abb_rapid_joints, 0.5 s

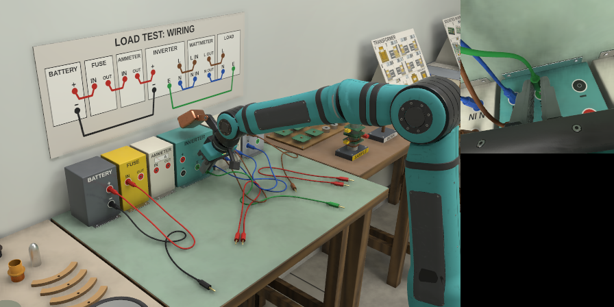R joints 17 7 106 -1 33 2, 794 -220 51, 54 -17 -83, 30 95 0, 11. Camera 106 1005 742, 40 -82 -42, -90 -44 0
MoveAbsJ [16.6,6.6,105.8,-0.9,33.1,1.6], vmax, fine, tool0;
g_MoveTo 10.7;

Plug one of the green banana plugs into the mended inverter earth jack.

MoveAbsJ [16.5,8.1,103.9,-1.0,33.4,1.7], vmax, fine, tool0;
g_MoveTo 0.0;
